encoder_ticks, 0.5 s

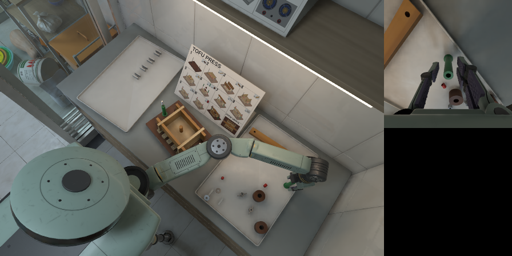R joints 21 103 97 51 75 93 -29, 692 -485 76, 0 0 -100, -67 -75 0, 40. Torso joints 615. Base. Camera 234 -267 1212, 31 24 -92, 63 -77 1
2282,3225,3152,2628,2906,3108,1715,40,615,0,0,2048

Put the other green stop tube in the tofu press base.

2282,3225,3151,2629,2906,3108,1715,10,615,0,0,2048
